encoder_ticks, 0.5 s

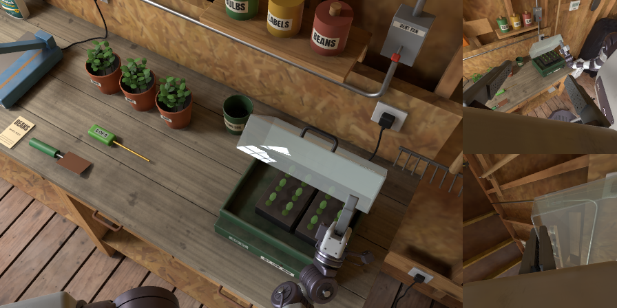R joints -23 31 15 75 62 34 -36, 308 -672 303, 61 -50 62, 44 -44 -79, 3. L joints 86 59 -24 139 -59 28 -72, 353 77 628, 20 -90 -38, -96 -11 -25, 104. Torso joints 933. Camera -82 -305 1237, 51 -11 -85, -24 -97 -1
1781,2398,2221,2905,2751,2431,1636,3,3023,2719,1770,3629,1378,2368,1233,104,933

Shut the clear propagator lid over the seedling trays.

1764,2349,2217,2905,2777,2472,1645,61,3024,2719,1770,3630,1378,2368,1235,104,933
